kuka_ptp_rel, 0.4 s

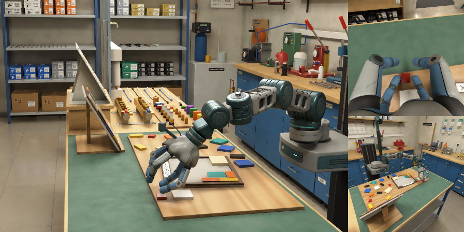R joints -51 14 66 38 37 39 148, 779 378 69, 63 -11 -77, -66 -60 -45, 52, tips 0 -36 157, 35 0 157, 0 36 158, -35 0 157. Torso joints 577. Base. Camera 1061 1698 563, -24 -95 -22, -97 24 1

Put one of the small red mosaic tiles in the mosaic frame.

PTP_REL {A1 -1.52, A2 2.59, A3 -0.28, A4 3.39, A5 -3.37, A6 -2.94, A7 1.49}
GRIP(52.7)
